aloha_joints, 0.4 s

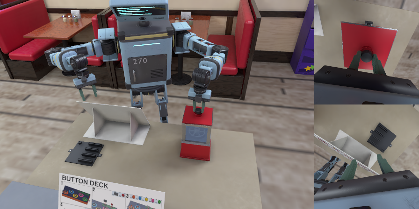R joints 92 80 -69 124 92 -91 19, 374 -372 348, 15 8 -99, 41 -91 -1, 60. L joints 100 32 -85 75 87 -93 -165, 565 214 301, 0 0 -100, 46 89 0, 33. Torso joints 499. Base. Camera 1537 -127 1074, -81 10 -58, 15 99 -5
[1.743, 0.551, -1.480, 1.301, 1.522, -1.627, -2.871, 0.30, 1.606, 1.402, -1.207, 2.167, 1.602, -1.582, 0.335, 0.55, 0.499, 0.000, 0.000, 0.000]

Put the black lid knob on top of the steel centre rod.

[1.741, 0.553, -1.481, 1.301, 1.520, -1.625, -2.873, 0.41, 1.606, 1.403, -1.207, 2.168, 1.603, -1.581, 0.335, 0.55, 0.499, 0.000, 0.000, 0.000]
